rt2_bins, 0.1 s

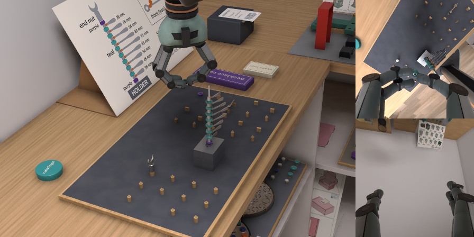R 103 -429 1647, 79 -46 -39, 52 85 5, 126, tips 0 -75 146, 12 74 147, -12 74 147. L 322 438 1019, 0 0 -100, -24 -97 0, 4, tips 0 12 129, 12 -11 130, -12 -7 130. Base. Camera -568 797 1537, 80 -30 -53, -38 -92 -5

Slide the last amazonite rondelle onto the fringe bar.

0 128 128 128 128 128 128 0 128 128 128 128 128 128 128 128 128 124 119 128 129 128 132 251 128 128 128 128 128 128 128 128 128 128 128 128
